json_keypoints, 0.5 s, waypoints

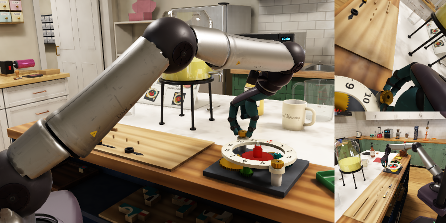R 605 239 73, 0 0 -100, -43 90 0, 20, tips 15 29 124, 24 64 125, 6 62 125, -10 40 61, -21 40 55. Base. Camera 188 -543 359, 24 94 -25, 97 -26 -3
{"arm": {"points": [605.2, 239.6, 193.5, 613.5, 221.3, 73.5, 596.6, 257.0, 73.4], "thumb": [14.9, 28.6, 124.1], "index": [23.6, 63.9, 125.1], "middle": [6.4, 62.3, 124.6], "ring": [-9.8, 40.1, 60.6], "little": [-21.0, 39.5, 54.8]}, "base": [0.0, 0.0, 0.000]}

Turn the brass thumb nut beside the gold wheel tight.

{"arm": {"points": [604.8, 238.4, 193.7, 597.6, 228.9, 73.7, 612.3, 248.1, 73.7], "thumb": [16.5, 42.6, 120.2], "index": [22.6, 58.6, 123.1], "middle": [6.4, 56.4, 122.6], "ring": [-9.7, 41.8, 56.2], "little": [-21.2, 40.8, 51.4]}, "base": [-0.1, 0.1, 0.000]}
